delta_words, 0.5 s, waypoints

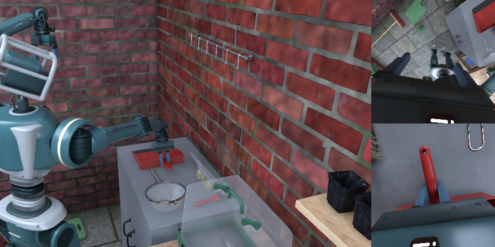R -82 908 1509, 15 91 -38, -93 0 -37, 22. L -651 383 1567, 0 100 0, 92 0 -40, 110. Camera 1844, 1 41 91, 100 -3 0

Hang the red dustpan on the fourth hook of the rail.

R left 4 up 4 near 11 ccw 9 close 22 L right 0
